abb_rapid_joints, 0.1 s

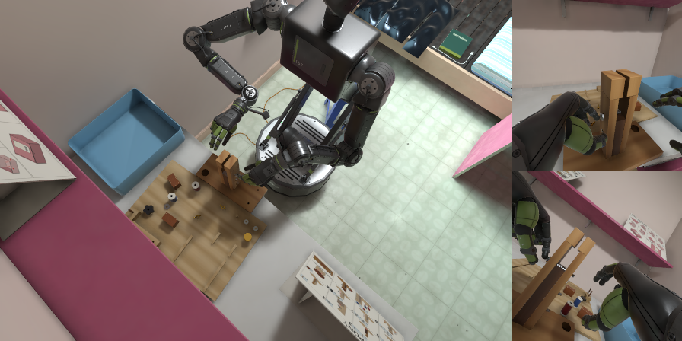R joints 68 42 -106 126 -30 -83 103, 496 -91 159, 76 10 -65, 64 8 76, 66, tips 15 6 125, 24 87 126, 6 88 126, -10 40 66, -21 39 60. L joints 19 14 -20 118 22 -67 48, 517 55 157, 26 -61 -75, -96 -12 -23, 15, tips 15 -25 124, 15 -68 125, 7 -43 74, -10 -40 66, -21 -39 59. Torso joints 404. Base. Camera 803 362 1261, -27 -24 -93, -67 74 1
T_ROB_R: MoveAbsJ [68.3,41.6,-106.2,126.5,-30.4,-83.5,103.4], vmax, fine, tool0;
T_ROB_R: g_MoveTo 66.4;
T_ROB_R: Set_thumb [15.0,6.0,124.6];
T_ROB_R: Set_index [23.9,87.3,125.7];
T_ROB_R: Set_middle [6.5,87.7,125.6];
T_ROB_R: Set_ring [-9.8,40.2,65.8];
T_ROB_R: Set_little [-21.5,38.8,59.8];
T_ROB_L: MoveAbsJ [19.1,14.2,-19.7,118.5,21.6,-66.7,47.6], vmax, fine, tool0;
T_ROB_L: g_MoveTo 15.1;
T_ROB_L: Set_thumb [15.1,-25.4,124.4];
T_ROB_L: Set_index [15.1,-68.1,125.2];
T_ROB_L: Set_middle [6.7,-43.0,73.6];
T_ROB_L: Set_ring [-10.3,-40.2,66.1];
T_ROB_L: Set_little [-21.2,-39.3,59.3];
Set_torso [404.3];
Set_base [0.0,0.0,0.0];

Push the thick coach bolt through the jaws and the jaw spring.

T_ROB_R: Set_thumb [15.0,6.2,124.6];
T_ROB_R: Set_middle [6.4,88.5,125.6];
T_ROB_R: Set_ring [-9.8,40.1,65.7];
T_ROB_R: Set_little [-21.3,38.8,59.8];
T_ROB_L: MoveAbsJ [19.3,13.5,-20.3,118.3,20.7,-66.8,47.8], vmax, fine, tool0;
T_ROB_L: g_MoveTo 15.2;
T_ROB_L: Set_thumb [15.2,-25.4,124.2];
T_ROB_L: Set_index [15.0,-67.9,125.1];
T_ROB_L: Set_middle [6.6,-43.1,73.6];
T_ROB_L: Set_ring [-10.3,-40.2,66.2];
T_ROB_L: Set_little [-21.6,-39.4,58.5];
Set_base [-0.2,-0.1,0.0];
